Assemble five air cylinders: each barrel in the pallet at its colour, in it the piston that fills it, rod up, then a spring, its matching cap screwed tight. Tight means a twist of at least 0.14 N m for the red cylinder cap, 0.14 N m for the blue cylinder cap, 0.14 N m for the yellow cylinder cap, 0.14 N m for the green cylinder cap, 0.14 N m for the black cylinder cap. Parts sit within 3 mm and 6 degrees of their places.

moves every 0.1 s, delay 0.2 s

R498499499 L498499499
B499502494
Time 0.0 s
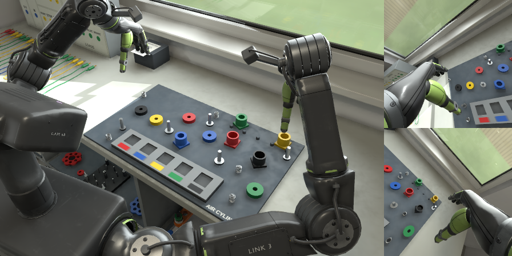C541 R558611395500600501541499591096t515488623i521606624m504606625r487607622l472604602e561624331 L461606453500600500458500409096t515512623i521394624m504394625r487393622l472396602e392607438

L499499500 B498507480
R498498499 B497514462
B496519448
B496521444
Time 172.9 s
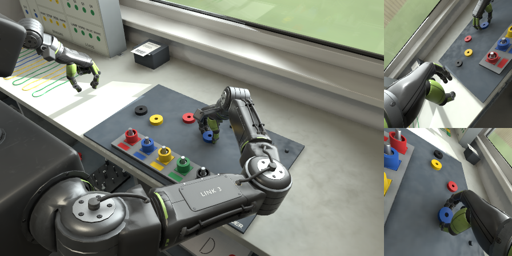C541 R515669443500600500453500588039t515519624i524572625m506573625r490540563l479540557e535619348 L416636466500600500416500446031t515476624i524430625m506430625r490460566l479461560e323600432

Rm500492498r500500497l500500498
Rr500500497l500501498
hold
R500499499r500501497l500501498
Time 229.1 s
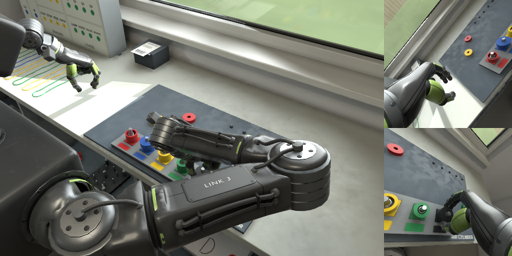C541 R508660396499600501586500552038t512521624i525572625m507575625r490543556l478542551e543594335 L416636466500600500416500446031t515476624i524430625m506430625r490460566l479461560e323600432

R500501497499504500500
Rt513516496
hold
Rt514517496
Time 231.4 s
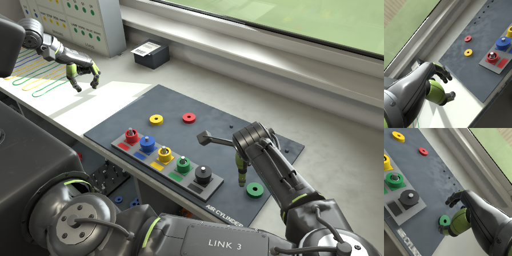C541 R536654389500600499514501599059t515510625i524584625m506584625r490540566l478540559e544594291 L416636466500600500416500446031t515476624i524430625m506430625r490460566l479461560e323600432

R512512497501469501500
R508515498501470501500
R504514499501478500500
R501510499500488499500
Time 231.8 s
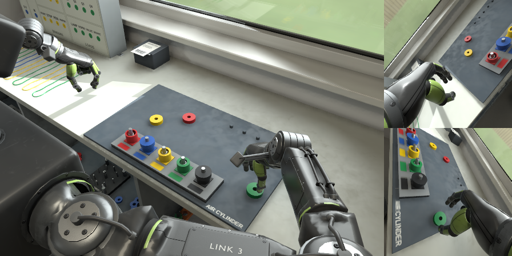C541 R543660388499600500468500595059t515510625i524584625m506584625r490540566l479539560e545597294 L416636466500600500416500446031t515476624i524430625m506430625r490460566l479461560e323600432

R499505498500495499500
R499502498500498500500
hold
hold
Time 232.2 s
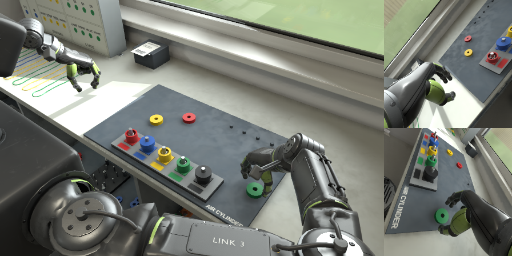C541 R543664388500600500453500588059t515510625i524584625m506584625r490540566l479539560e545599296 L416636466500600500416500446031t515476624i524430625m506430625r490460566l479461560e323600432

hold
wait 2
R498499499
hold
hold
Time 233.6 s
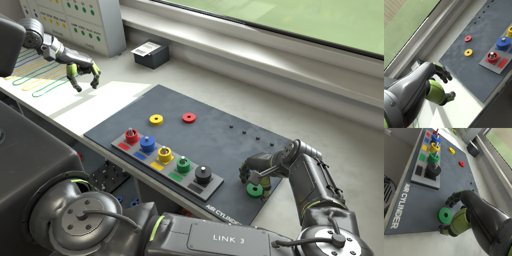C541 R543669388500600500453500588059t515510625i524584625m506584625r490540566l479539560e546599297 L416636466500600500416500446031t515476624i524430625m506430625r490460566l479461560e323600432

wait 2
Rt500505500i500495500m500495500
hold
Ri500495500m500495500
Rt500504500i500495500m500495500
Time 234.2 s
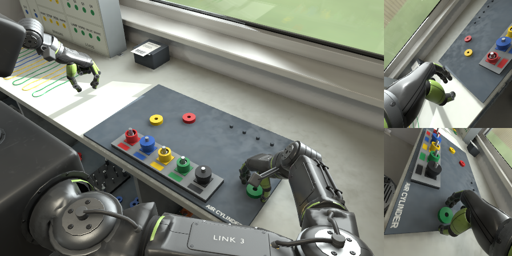C541 R543669388500600500453500588054t515512625i524581625m506581625r490540566l479539560e546600297 L416636466500600500416500446031t515476624i524430625m506430625r490460566l479461560e323600432

Rt500504500i500495500m500495500
Rt500504500i500495500m500495500
Rt500504500i500495500m500495500
Rt500499500i500495500m500499500
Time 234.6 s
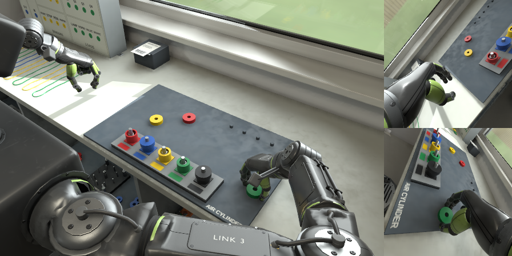C541 R543669388500600500453500588043t515517625i524575625m506575626r490540566l479539560e546600297 L416636466500600500416500446031t515476624i524430625m506430625r490460566l479461560e323600432

Ri500495500
R499499499t500507499i499498500m500496499l500500499
Rt501515498i499497499m500493498r500500497l500500497
Rt501513498i499498499m500495498l501500497
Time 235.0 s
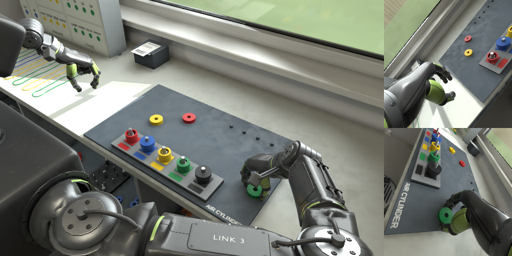C541 R543669388500600500453500588042t515516625i524571626m506574626r490540566l479539560e546600297 L416636466500600500416500446031t515476624i524430625m506430625r490460566l479461560e323600432

Rt501513498i500496499m500495498r500500497
R499496499t501513498i500495499m500494498r500500497l501501497
R499492499
R498485500500499500500i499494499m499493498r500500497
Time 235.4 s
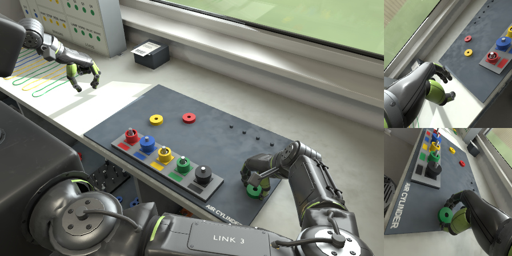C541 R543669388500600500453500588039t515519624i524572625m507573625r490540563l479539557e546599297 L416636466500600500416500446031t515476624i524430625m506430625r490460566l479461560e323600432

R494476502500497500500t501513498r500500497l500500498
R486469505500490500500l500500498
R475468509500481500500t501514497r500501497l500500498
R468473513500472500500m500493498l500501498
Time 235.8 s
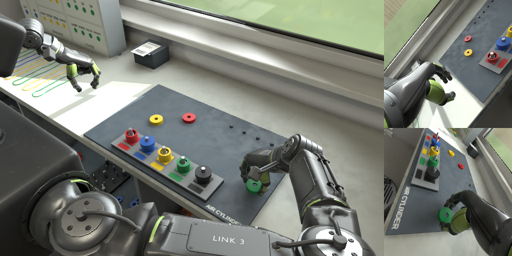C541 R541661389500600500449500586039t515519624i524572625m506573625r490540559l479540554e546597298 L416636466500600500416500446031t515476624i524430625m506430625r490460566l479461560e323600432

R465480514500463500500t501515497e503493539
R466487513500457501500t501516497i499492498m500492498r499501499e501494547 Le500500500
R469492512500455501500t501517497m500491498l500501499e497496552
R472494510500454500500r499501499
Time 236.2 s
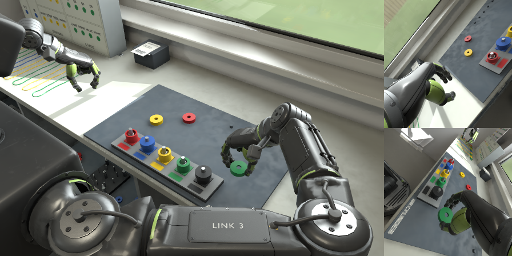C541 R527651394501600500416500554038t515519624i524572625m506573625r490541557l479541552e547594313 L416636466500600500416500446031t515476624i524430625m506430625r490460566l479461560e323599432

R474494509500454500500r500501499
R475496508500453501500
R476498508500453501500e482499553
R477499508500454500500e479496549
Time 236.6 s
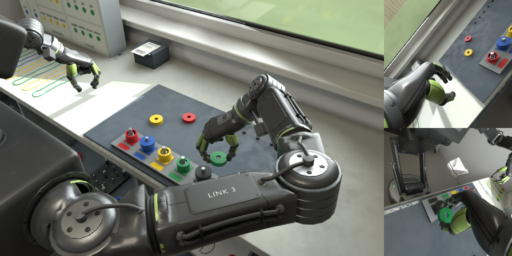C541 R515649399500600501401500486038t515519624i523571625m506572625r490542556l478542551e543595336 L416636466500600500416500446031t515476624i524430625m506430625r490460566l479461560e323601432

R478499508500454500500e476498547
R477500508500453500500e474498542
R476500508500453500500e470484539
R477502508500455500500e468477535
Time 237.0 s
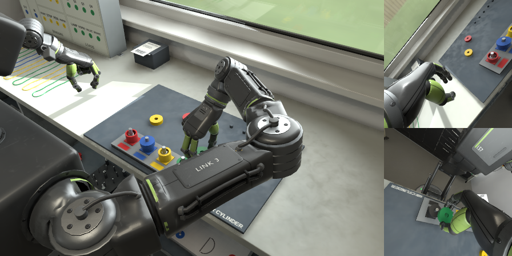C541 R505649403500600500434500425038t515519624i523571625m506572625r490542556l478542551e533594355 L416636466500600500416499446031t515476624i524430625m506430625r490460566l479461560e323600432

R480504507500459500500e472486528
R485508505500469500500
R492510502500482500500t500517497r500501500
R497509499500491500500
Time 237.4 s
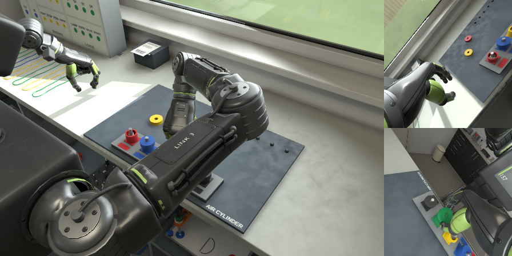C541 R495651407500600500493500400038t515519624i523571625m506572625r490542556l478542551e521588368 L415636466500600500416500446031t515476624i524430625m506430625r490460566l479461560e323600432

R500506498
R500503499501500500500
hold
R500500499
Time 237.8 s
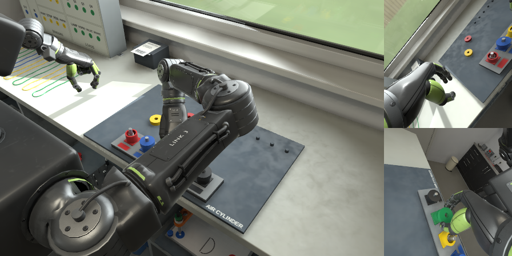C541 R494654408500600500506500400038t515519624i523571625m506572625r490543556l478542551e520590369 L416636466500600500416500446031t515476624i524430625m506430625r490460566l479461560e323600432

hold
hold
hold
R500499498
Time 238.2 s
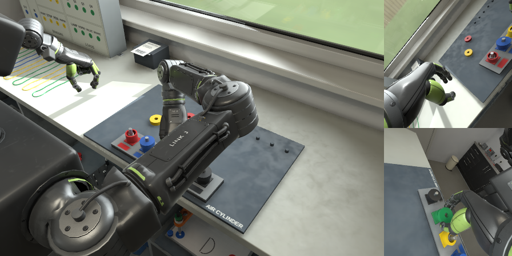C541 R494655408500600500505500400038t514519624i523571625m506572625r490543556l478542551e520590369 L416636466500600500416500446031t515476624i524430625m506430625r490460566l479461560e323600432

hold
R501499497501500500500
R501499495502500500500
R501499494502500501500
R501499494502500501500
R501499496502500500500
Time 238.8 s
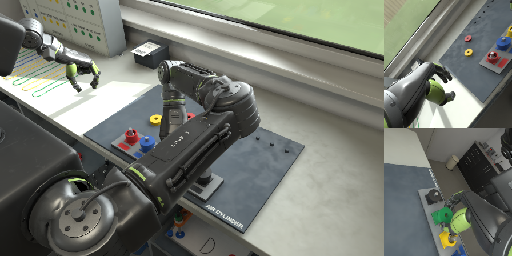C541 R494655407500600502505502400038t514519624i523571625m506572625r490543556l478542551e522590367 L416636466500600500416500446031t515476624i524430625m506430625r490460566l479461560e323600432

hold
hold
hold
R501499498
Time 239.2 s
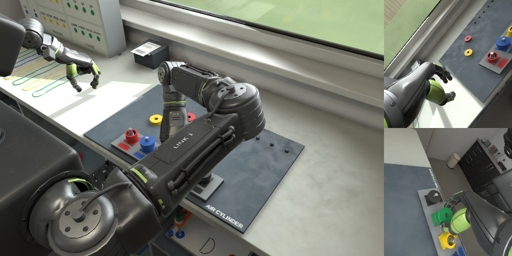C541 R494655406500600504505504400038t514519624i523571625m506572625r490543556l478542551e523589366 L416636466500600500416500446031t515476624i524430625m506430625r490460566l479461560e323600432

hold
R500500498
R500501498
R500502498
R500502498
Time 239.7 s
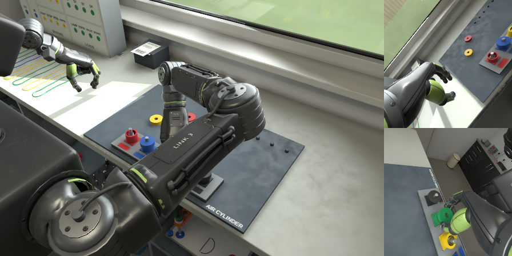C541 R495655406500600504505504400038t514519624i523571625m506572625r490543556l478542551e523590366 L416636466500600500416500446031t515476624i524430625m506430625r490460566l479461560e323600432

R500502499
R500502499
R500502499
hold
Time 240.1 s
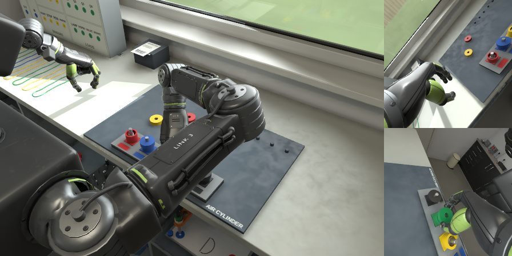C541 R495656406500600504505504400038t514519624i523571625m506572625r490543556l478542551e523590366 L416636466500600500416500446031t515476624i524430625m506430625r490460566l479461560e323600432

R500500498
hold
hold
hold
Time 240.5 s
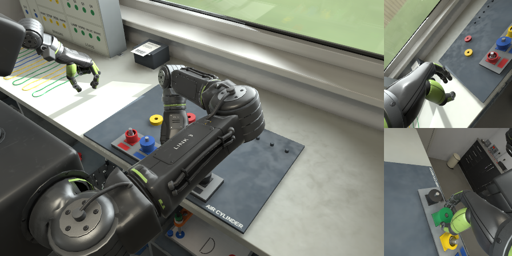C541 R494657406500600504505504400038t514519624i523571625m506572625r490543556l478542551e523591366 L416636466500600500416500446031t515476624i524430625m506430625r490460566l479461560e323600432

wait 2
R501499499
hold
R501499498
hold
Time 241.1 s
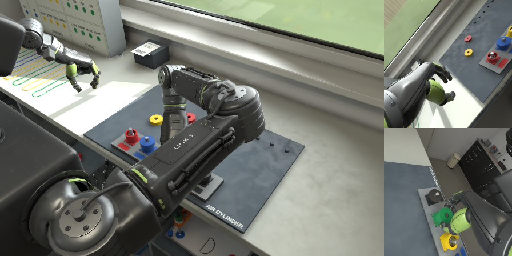C541 R495657406500600504505504400038t514519624i523571625m506572625r490543556l478542551e523591366 L416636466500600500416500446031t515476624i524430625m506430625r490460566l479461560e323600432

hold
R500502499
R500504499
R500504498
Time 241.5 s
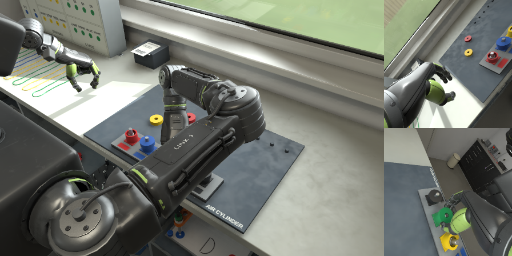C541 R495657405500600504505504400038t514519624i523571625m506572625r490543556l478542551e523591366 L416636466500600500416500446031t515476624i524430625m506430625r490460566l479461560e323600432

R500503498500501499500
R500502498500508499500e499499501
R500501498500517500500
R500501497500528500500
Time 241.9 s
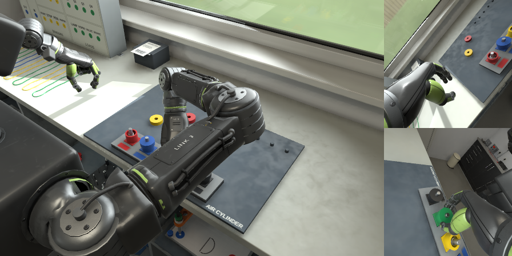C541 R495659406501600504503504400038t514518624i523570625m506572625r490543556l478542551e523591367 L416636466500600500416500446031t515476624i524430625m506430625r490460566l479461560e323600432

R500501497500537500500t501518496i499494499e512506488
R500501498500544500500
R500502498500549500500e519504477
R500502498500552500500
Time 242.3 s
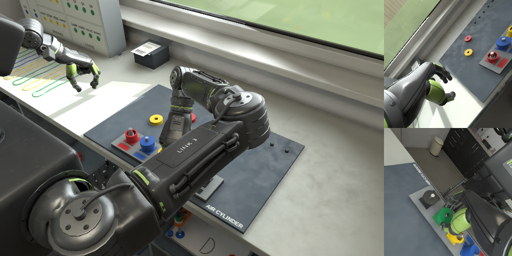C541 R495659406503600503459504409038t513518624i523570625m506572625r490543556l478542551e528593361 L416636466500600500416500446031t515476624i524430625m506430625r490460566l479461560e323600432

R500501498500552500500e521499469
R500501498500551500500t504517497
R500501498500552500500e519493462
R501501498500552500500
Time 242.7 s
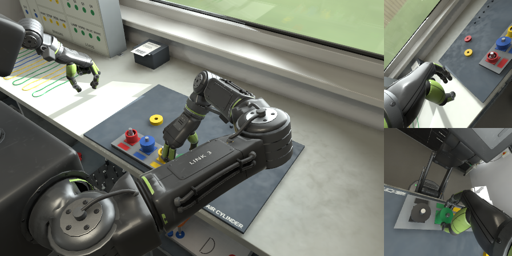C541 R494659406504600501411504454038t512519624i523571625m506573625r490543556l478542551e535593352 L416636466500600500416500446031t515476624i524430625m506430625r490460566l479461560e323600432

R501501498500551499500e512484464
R501502497500549499500
R502502497500547500500e501471478
R502501497500538500500
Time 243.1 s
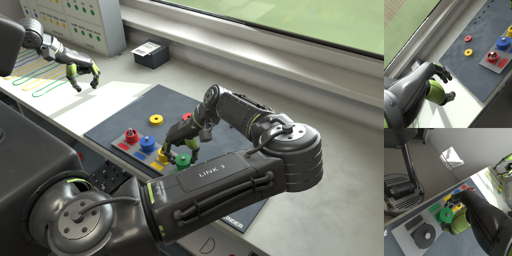C541 R494659406504600498407505537038t513520624i523571625m506573625r490543556l478542551e542586334 L416636466500600500416500446031t515476624i524430625m506430625r490460566l479461560e323600432

R501501497500526500500
R501502497500520500500
R502502497500518499500
R502502497499518499500e477460516
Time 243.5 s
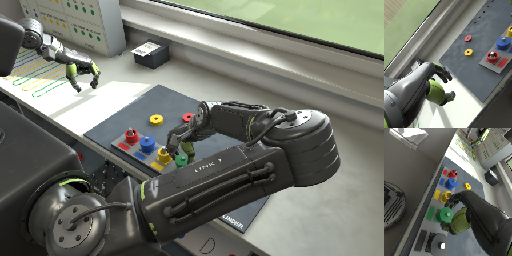C541 R494659406501600497437503577038t514520624i523572625m506574625r490543556l478542551e540574331 L415636466500600500416500446031t515476624i524430625m506430625r490460566l479461560e323600432

R502501496499518499500e473460518
R502501495499516500500e483477511
R501502496499515500500e501501499
R501502496499515500500t503515497i499491499m500489497e513518492
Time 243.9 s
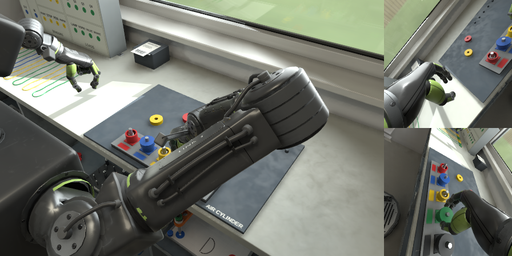C541 R494659406501600497459503591038t515521624i524573625m506574626r490543556l478542551e531560336 L415636466500600500416500446031t515476624i524430625m506430625r490460566l479461560e323600432

R502501496499515499500e517525490
R502501496499515499500e515524492
R501502497500514500500e511522495
R500502497499516500500t500514497i499489498e509521498
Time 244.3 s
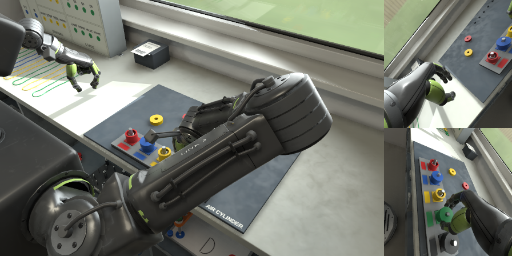C541 R494659406500600496479504598038t516521624i524573626m506574626r490543556l478542551e537569332 L416636466500600500416500446031t515476624i524430625m506430625r490460566l479461560e323600432

R501502496499528499500
R501502497499541499500
R501501497499548499500e491507533
R501501497499551499500e484502541
